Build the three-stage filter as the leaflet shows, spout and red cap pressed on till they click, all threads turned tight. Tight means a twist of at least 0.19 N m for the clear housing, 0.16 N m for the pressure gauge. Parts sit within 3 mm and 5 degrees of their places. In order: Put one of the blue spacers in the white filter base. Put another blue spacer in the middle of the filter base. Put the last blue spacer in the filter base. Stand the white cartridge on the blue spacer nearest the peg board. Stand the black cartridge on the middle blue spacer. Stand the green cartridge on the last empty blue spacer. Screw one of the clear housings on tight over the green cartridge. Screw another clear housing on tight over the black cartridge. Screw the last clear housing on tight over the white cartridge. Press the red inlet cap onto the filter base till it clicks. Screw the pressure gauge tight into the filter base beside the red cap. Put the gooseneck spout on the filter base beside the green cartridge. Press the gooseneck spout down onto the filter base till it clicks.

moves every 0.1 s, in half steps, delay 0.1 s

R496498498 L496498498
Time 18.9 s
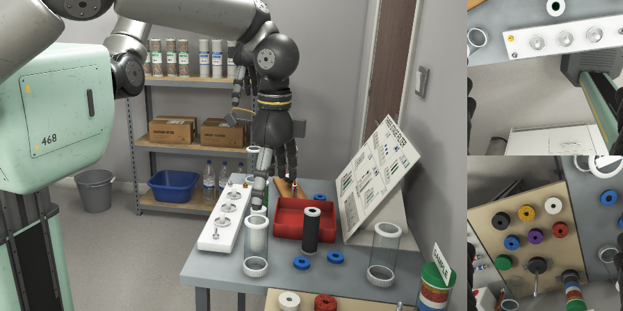C520 R517574416499600500540501592126t500425645i523574647m500574647r477574647e449488382 L508553519499600500460500408126t500576645i523426647m500426647r477426647e441470555

hold
L496498500500498500500
L494498500498494500500
L492498500496490500500
L492500500494486500500
L490500500494482502500
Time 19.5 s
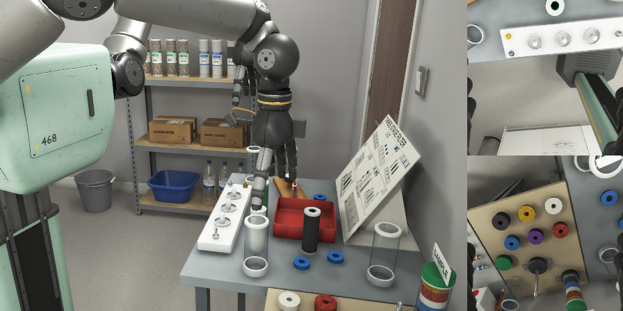C520 R517574416499600500540501592126t500425645i523574647m500574647r477574647e449488382 L508553519499600497467497406126t500576645i523426647m500426647r477426647e440472558

L488500500494478502500
L486500500492474502500
L484500501490470504500
L484500499488468506500
L484502497486466508500e493522522
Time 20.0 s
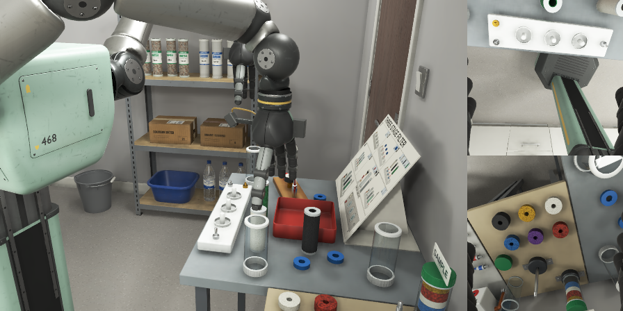C520 R517574416499600500540501592126t500425645i523574647m500574647r477574647e449488382 L505553520497599490489490401126t500576645i523426647m500426647r477426647e439476562

L482504497486462508500e491524522
L480504495486458510500
L480504493486458512500
L480504489485456517500
L480504487485454519500
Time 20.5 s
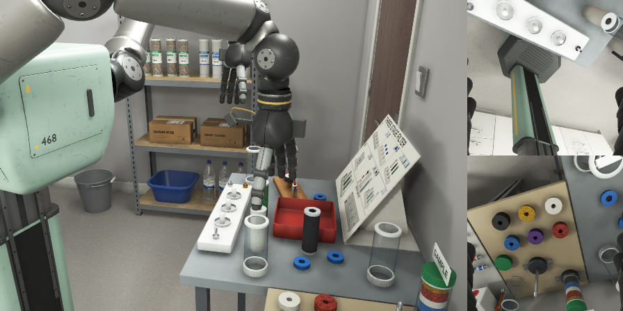C520 R517574416499600500540501592126t500425645i523574647m500574647r477574647e449488382 L501555518494597475527478406126t500576645i523426647m500426647r477426647e436484569

L477504483485454523500
L477504481485454525500
L477504477485454529500
L479502475485454530500
L479502471485454534500e513558526
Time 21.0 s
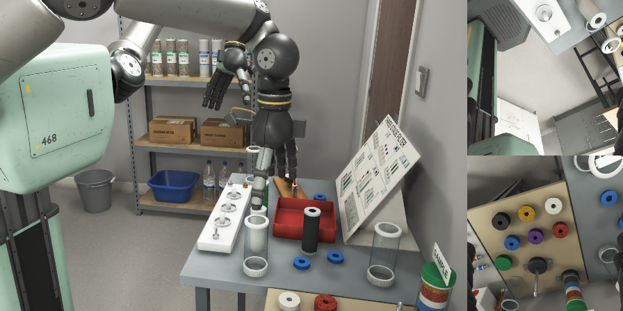C520 R517574416499600500540501592126t500425645i523574647m500574647r477574647e449488382 L495556513486590458570478432126t500576645i523426647m500426647r477426647e436496577

L479500469487456536500e519560523
L479500467489456540500e523560519
L481500465491458544500e529558515
L483500463491460546500e532560511
L489502460496460548500e540562507
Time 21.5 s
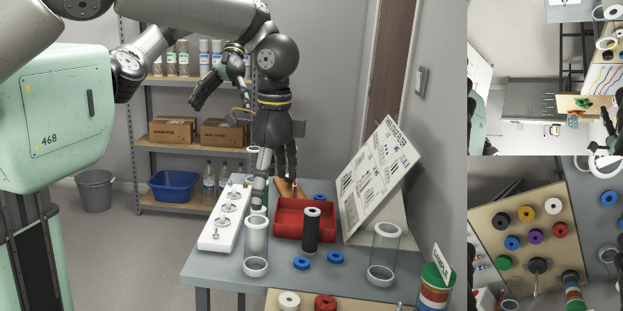C520 R517574416499600500540501592126t500425645i523574647m500574647r477574647e449488382 L490556504476578442594505467126t500576645i523426647m500426647r477426647e440512583

L493504458498464548500e548560498
L501508458501468546500e554556494
L507512456503470544500e556552490
L513514456507474542500e560540484
L517514455511476538500e561530480
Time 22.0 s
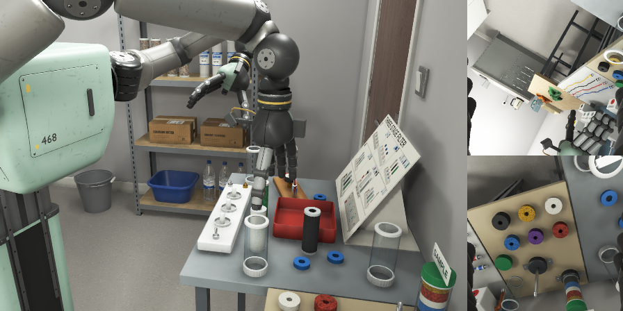C520 R517574416499600500540501592126t500425645i523574647m500574647r477574647e449488382 L491558492465566433589545498126t500576645i523426647m500426647r477426647e452528583

L517516453515478536500
L517514453517478533500
L513516456521480531500e557510470
L513514456525480529500e555494468
L515510458527480525500e553482464
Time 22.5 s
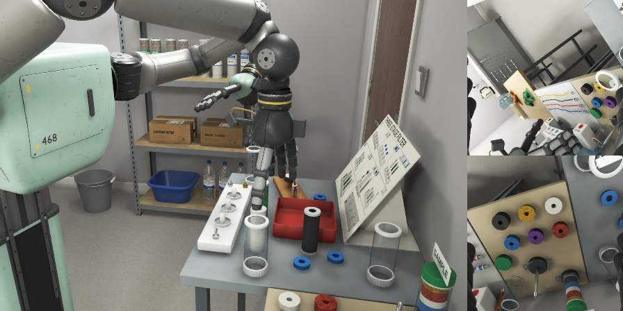C520 R517574416499600500540501592126t500425645i523574647m500574647r477574647e449488382 L495563480457565437568569524126t500576645i523426647m500426647r477426647e468533576

L515510460533476523500e553478464
L515510466535476521500e549470460
L515510471535476519500e543464463
L517508477534474515500e537458461
L517506483536472511500e529452465
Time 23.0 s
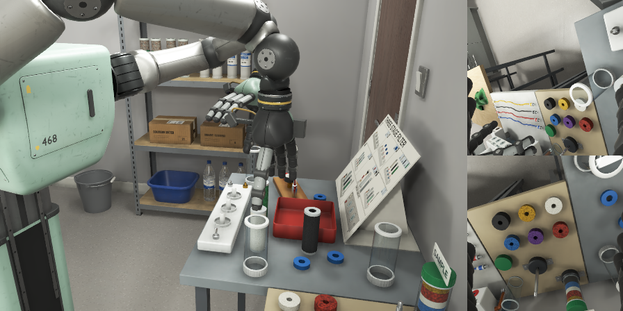C520 R517574416499600500540501592126t500425645i523574647m500574647r477574647e449488382 L500567472456574449546567559126t500576645i523426647m500426647r477426647e481527566

L520502491536470507500e521448467
L522500497536468505500e517446467
L524500501536466503500e513446468
L526496507534466501500e507444470
L528492513532464497500e501444472
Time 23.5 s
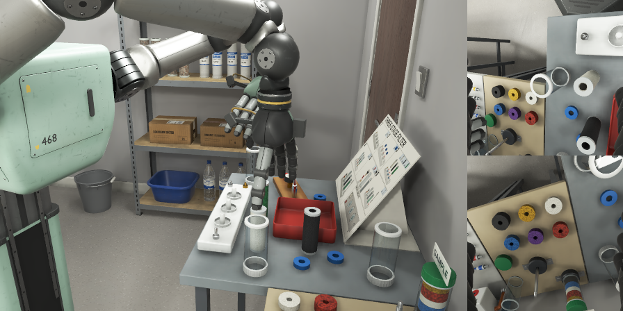C520 R517574416499600500540501592126t500425645i523574647m500574647r477574647e449488382 L507568471465587465520543588126t500576645i523426647m500426647r477426647e486513557

L529490517530464495500e495444474
L527488523528466495500e493448476
L527484525526466493500e489448476
L527482527524466491500e487452478
L527482531522466491500e485454480
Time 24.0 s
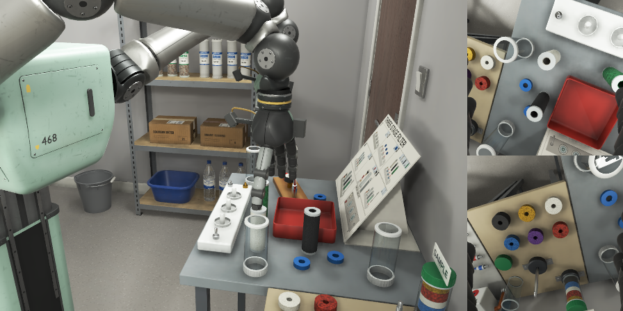C520 R517574416499600500540501592126t500425645i523574647m500574647r477574647e449488382 L517565478479596480490518598126t500576645i523426647m500426647r477426647e484498551

L525480531520468491500e483458483
L523478531518470489500e483462483
L519478531516472489500e483466485
L517478529514476492500e484468487
L513480526512478492500e486472486
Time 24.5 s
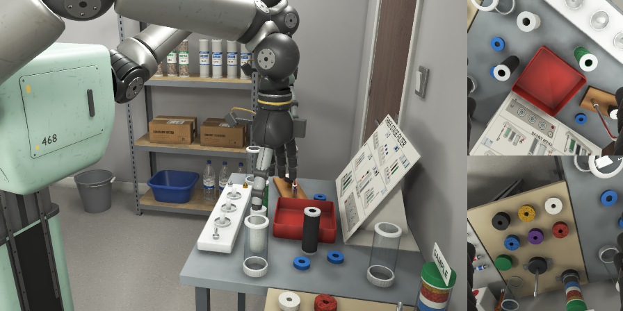C520 R517574416499600500540501592126t500425645i523574647m500574647r477574647e449488382 L524560487492599492463504593126t500576645i523426647m500426647r477426647e479487548

L511482524510480492500e488476488
L509484520508484494500e490482490
L507486516506488496500e494486490
L502488512506492496500e496490492
L500492506504494496500e498492494
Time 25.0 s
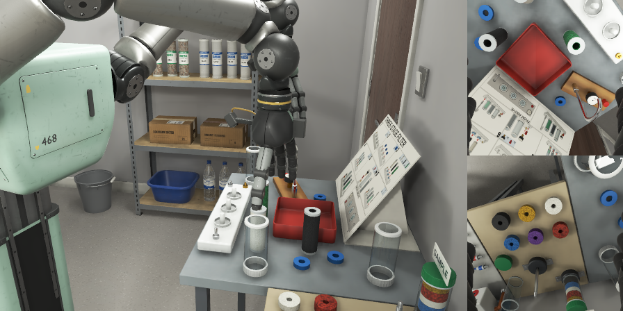C520 R517574416499600500540501592126t500425645i523574647m500574647r477574647e449488382 L528556493499600499449500586126t500576645i523426647m500426647r477426647e475482546

L498496502
hold
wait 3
L494496498
hold
hold
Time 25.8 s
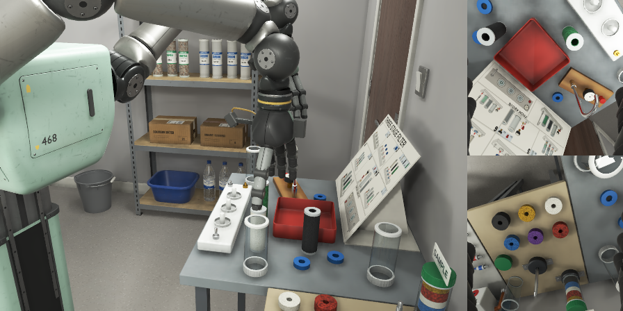C520 R517574416499600500540501592126t500425645i523574647m500574647r477574647e449488382 L528555494500600500447500585126t500576645i523426647m500426647r477426647e474480546

L496498498
hold
L496498498
B500502501
B500509504
B500519508
B501529513
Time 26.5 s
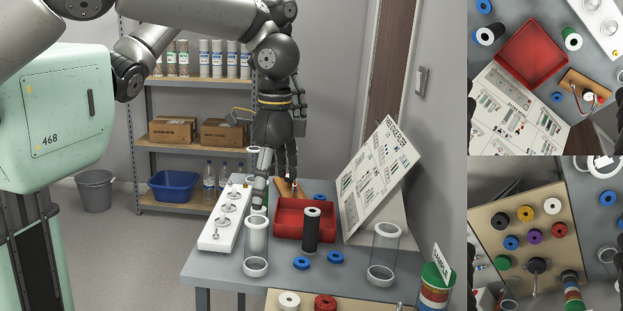C520 R517574417499600500539500592126t500425645i523574647m500574647r477574647e450488383 L528555495500600500447500585126t500576645i523426647m500426647r477426647e474480547

B501538517
B500546521
B500552523
R496498502 B500555525
B500557526
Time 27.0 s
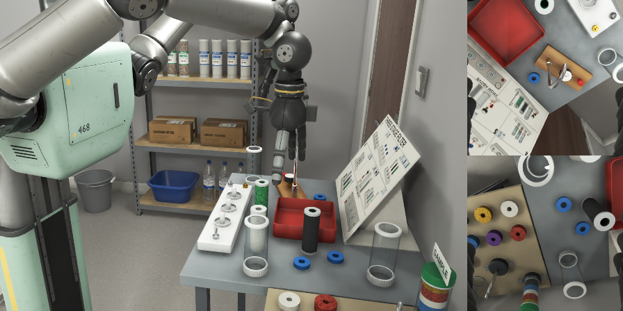C520 R528574447499600500533500594126t500425645i523574647m500574647r477574647e463488408 L534555525500600500441500581126t500576645i523426647m500426647r477426647e476481573

B500558526
B500555525
B500551524
B500545521
B501538517
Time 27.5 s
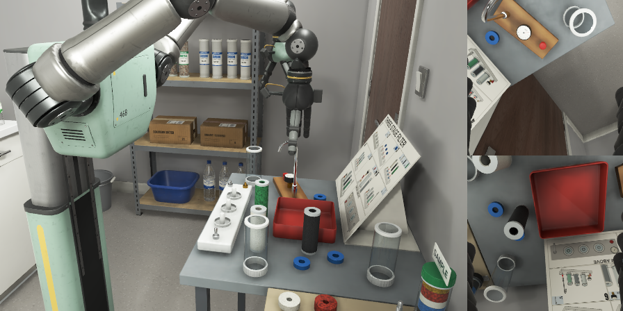C520 R540574490499600499524501597126t500425645i523574647m500574647r477574647e479488444 L538555568500600500434500575126t500576645i523426647m500426647r477426647e475480610

B501530513
B500520509
B500509504
hold
hold
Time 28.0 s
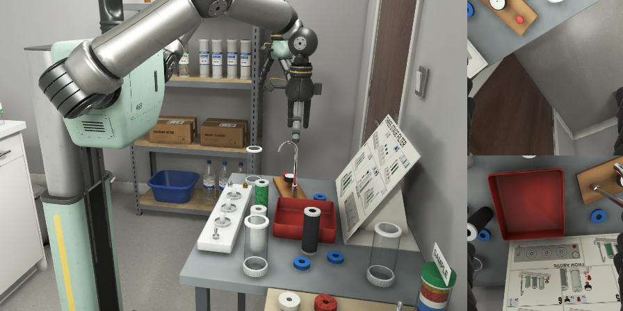C520 R544574509499600499519501598126t500425645i523574647m500574647r477574647e484488460 L538555588500600500431500572126t500576645i523426647m500426647r477426647e474480626

hold
hold
hold
hold
hold
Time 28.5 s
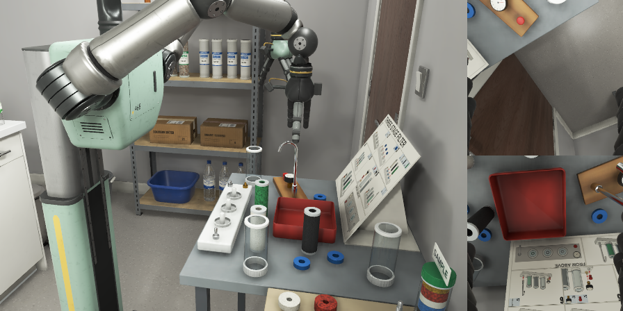C520 R544574508499600500519501598126t500425645i523574647m500574647r477574647e484488461 L538555587500600500431500572126t500576645i523426647m500426647r477426647e474481626

hold
hold
R489498474 L506500486500520500500t500499500i500501500m500501500r500501500
R482498449 L515502477500544500500t500496500i500504500m500504500r500504500
R473496415 L525504459500570498500t500492500i500508500m500508500r500508500
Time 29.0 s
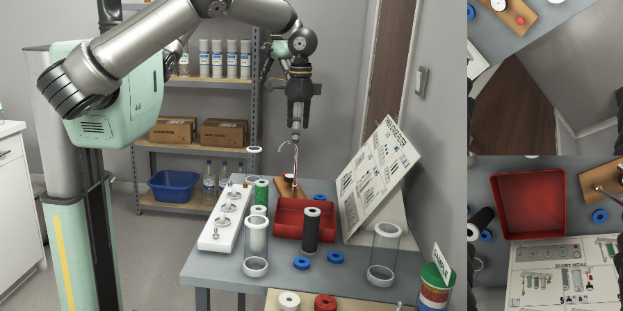C520 R543574507499600499520501598126t500425645i523574647m500574647r477574647e484487459 L538555586500600500435500576126t500575645i523426647m500426647r477426647e475480625

R466496389 L534504445500592498500t500490500i500509500m500509500r500509500e532478447
R462496375 L538504441502604498500t500490500i500510500m500510500r500510500e536476435
R460496375 L538504441502608498500t500491500i500510500m500510500r500510500
R460494381e457488407 L538506443500606498500t500493500i500511500m500511500r500511500e544498447
R462494389e453490417 L540508447498606498500t500494500i500511500m500511500r500511500
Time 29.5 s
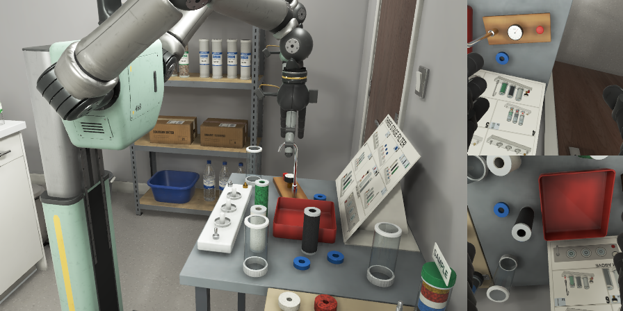C520 R534574478500600500520500598126t500425645i523574647m500574647r477574647e477484431 L548557572499600501514499599105t500562645i523440647m500440647r477440647e483475611

R471496411500500500500e462496435 L538512449498608496500t500494500i500511500m500511500r500511500e542506447
R478498437 L536514447500608496500t500493500i500511500m500511500r500511500e540512449
R489498468 L532518451500606496500t500492499i500511500m500511500r500511500e541516455
R496500490 L529526459500608498500t500491499i500510500m500510500r500510500e539520461
L525538467500608498500t500490500i500505500m500505500r500505500e537526471
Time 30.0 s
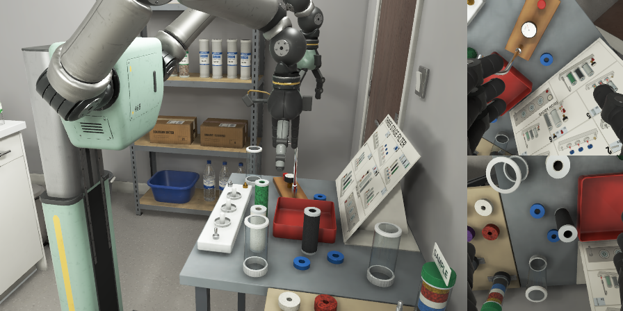C520 R527573458500600501519499598126t500425645i523574647m500574647r477574647e467482415 L558561557500600500591500541079t500554646i523457647m500457647r477457647e493477598

L519546475500602498500t500490500i500504500m500504500r500504500e535532483
L510542486500580496500t500490500e528530493
L502534494500556498500t500498500i500503500m500503500r500503500e520528503
L496518498500530498500t500482497i500511498m500511498r500511498e514520504
Lt500498500i500500499m500500499r500500499
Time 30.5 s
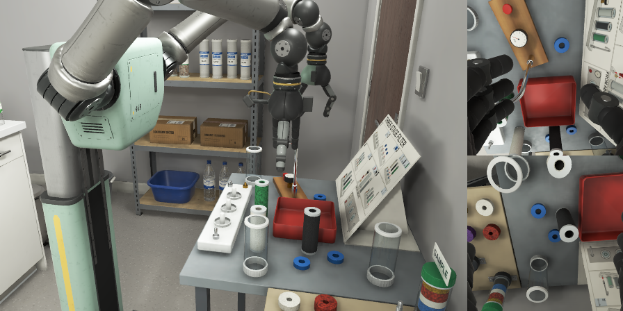C520 R528573458499600500519500598126t500425645i523574647m500574647r477574647e467482415 L563572551500600500592500462060t500542645i523464647m500464647r477464647e501484595

Lt500499500i500497500m500498500r500498500
Li500495501m500495501r500495501
hold
hold
R496498500 L498498502
hold
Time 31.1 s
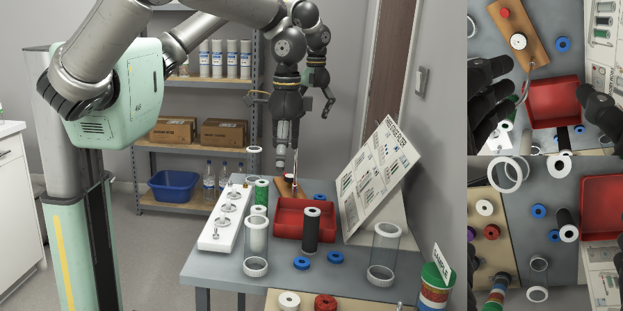C520 R528573458499600500519500598126t500425645i523574647m500574647r477574647e467482415 L563573551501600500591499458056t500538645i523464647m500464647r477464647e501485595

L498498502
R496498498
hold
hold
L500518494500512500500
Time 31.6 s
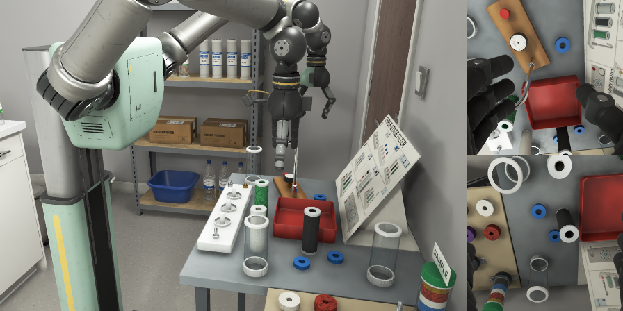C520 R527573458499600500519500598126t500425645i523574647m500574647r477574647e467482415 L563573552501600500591499458056t500538645i523464647m500464647r477464647e501485596

L506544488500524500500e526528491
L511576484500538500500e540550489
L515598477500552500500e548568486
L517608475500558500500e549578482
L517608475500558498500e545580479
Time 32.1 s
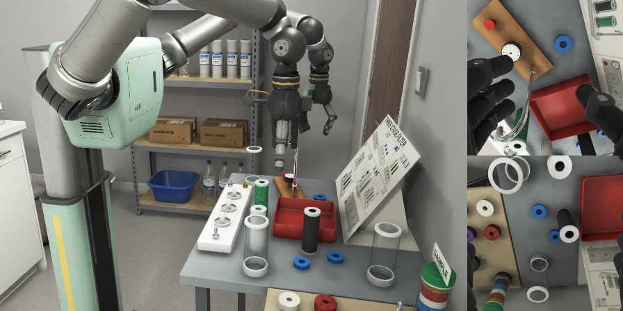C520 R527573458499600500519500598126t500425645i523574647m500574647r477574647e467482415 L566588548500600500576500435056t500538645i523464647m500464647r477464647e508494594

L515612475500558498500e541586477
L513610474500558498500e537586469
L515610475500556498500e533584463
R498498500 L513602480500550498500e527578459
L509582484500536498500
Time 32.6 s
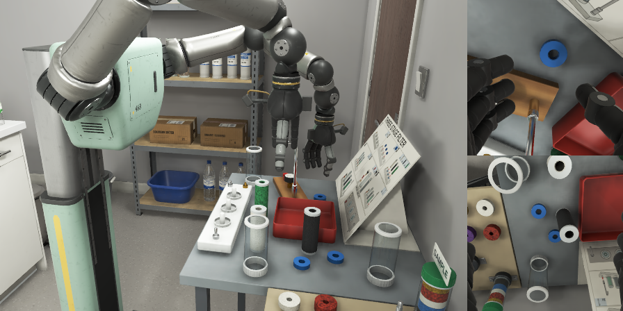C520 R527573458499600500519500598126t500425645i523574647m500574647r477574647e467482415 L570619541499600500531501405056t500538645i523464647m500464647r477464647e518516587

L504556492500522498500
L500526496500510498500
L498506498
hold
hold
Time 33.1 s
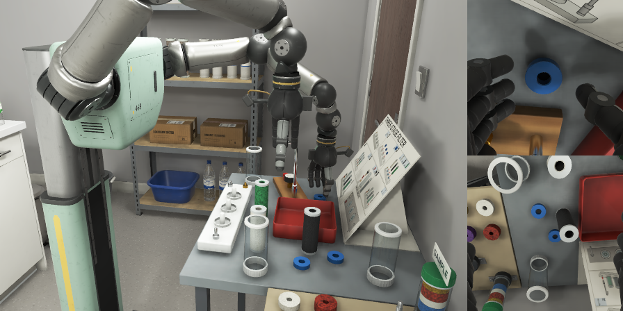C520 R527573458499600500519500598126t500425645i523574647m500574647r477574647e467482415 L572633539500600500512500401056t500538645i523464647m500464647r477464647e521525582

L496512500e502518498
L494526500e504534494
L494532500e504538494
L496528500500500500500
L496520502
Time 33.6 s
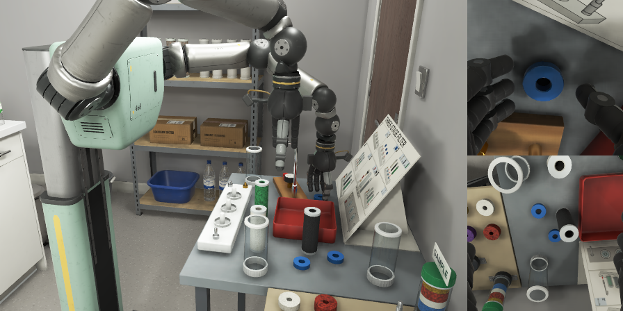C520 R528573458499600500519500598126t500425645i523574647m500574647r477574647e467482415 L571637538500600500512500401056t500538645i523464647m500464647r477464647e521529582

hold
hold
hold
Lt500498500i500502500m500502500r500502500
Lt500495500i500505500m500505500r500505500
Lt500491500i500509500m500509500r500509500
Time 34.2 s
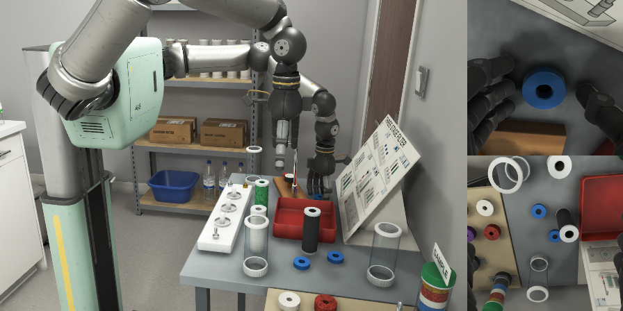C520 R527573458499600500519500598126t500425645i523574647m500574647r477574647e467482415 L571640539500600501512501401055t500537645i523465647m500465647r477465647e521531582

Lt500489500i500511500m500511500r500511500
Lt500498500i500501500m500501500r500501500
Lt500492498i500504499m500504499r500504499
Lt500487496i500506498m500507498r500506498
Lt500483495i500509498m500510498r500509498
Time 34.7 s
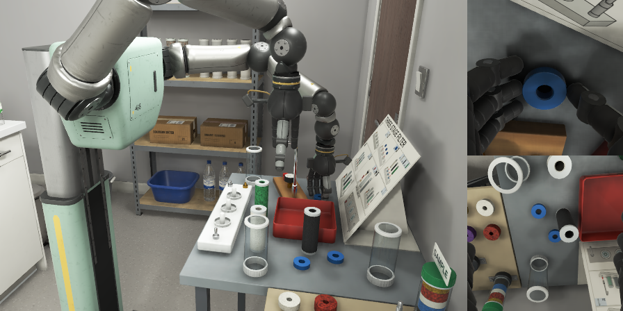C520 R527573458499600500519500598126t500425645i523574647m500574647r477574647e467482415 L571640539500600501512501401038t500528644i523473646m500472646r477473646e521531582

L496498500t500486496
L496486500i500505499m500513497r500505499
L496472500i500504500m500516497r500504500
L498462500t500488497m500517496
L498464500m500518496r500504499
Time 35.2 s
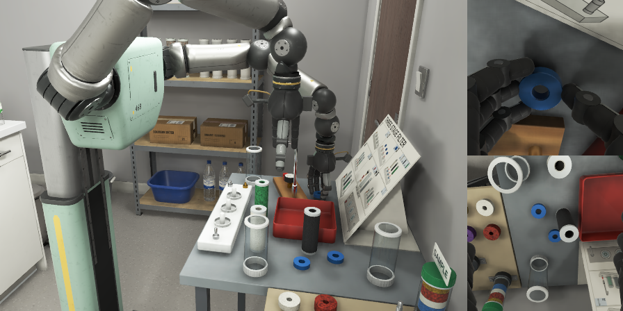C520 R528573458499600500519500598126t500425645i523574647m500574647r477574647e467482415 L571636538500600501512501401035t500523644i523482645m500470647r477481645e521530582

L498476500
hold
Lt500486496i500502500m500518496
hold
L496494500
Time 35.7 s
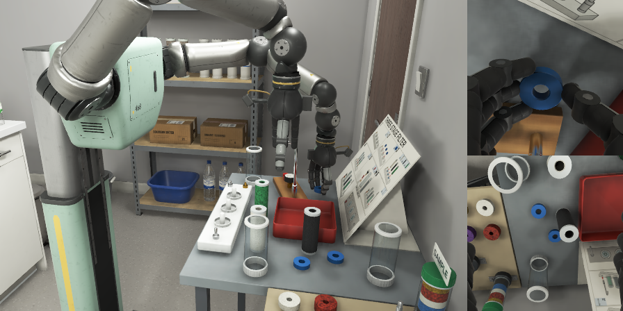C520 R527573458499600500519500598126t500425645i523574647m500574647r477574647e467482415 L571633538500600501512501401035t500523644i523483645m500471647r477481645e521527583

L496474500t500488496i500501499m500517496
L496446500t500489497i500500499m500513497r500502500
L496412498t500491497i500499500
L496388498m500516497
L498374500m500516496
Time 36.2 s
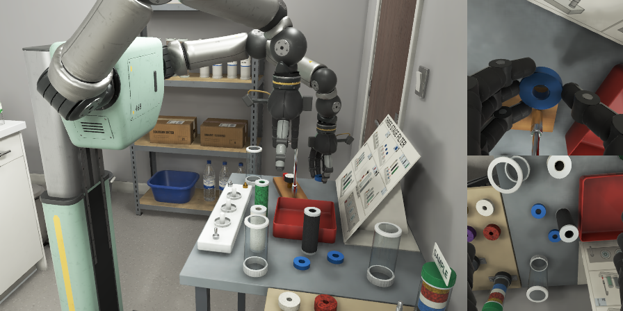C520 R528573458499600500519500598126t500425645i523574647m500574647r477574647e467482415 L571619538500600500512500401036t500523644i523483645m500471647r477481645e519521585

L494374500e482430491
L492374498e475420483
L482378497500502500500e469414481
L454396491502504500500e464422499
L422422487502508500500e460432515
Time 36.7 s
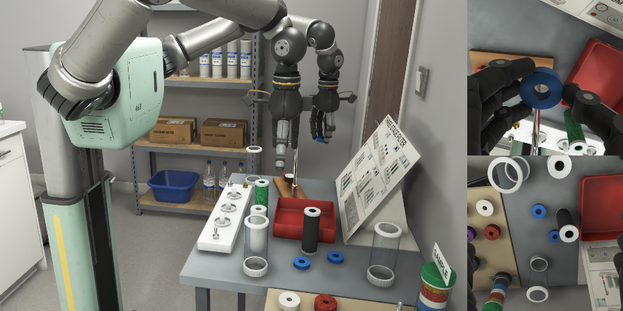C520 R528573458499600500519500598126t500425645i523574647m500574647r477574647e467482415 L569586538500600501511500401036t500524644i523482645m500471647r477481645e513499585

L395458483502510500500e461448531
L379490480502510500500e469470539
L375512478502510500500e481490537
L377524478502510500500e489498528
L377528478502510500500
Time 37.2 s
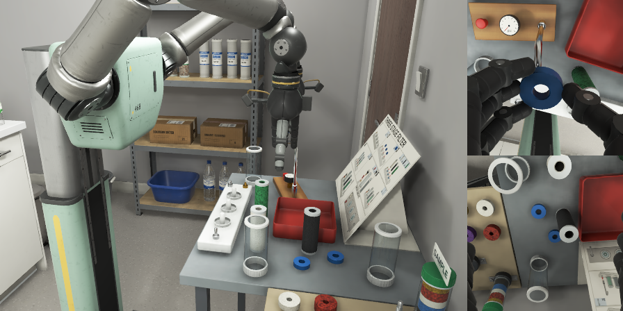C520 R527573458499600500519500598126t500425645i523574647m500574647r477574647e467482415 L539580533502600502502502400036t500524644i523482645m500471647r477481645e503487595

L377532478502510498500
L381542480502510498500
L389554482502508500500
L405576483502508500500
L426594486500506500500
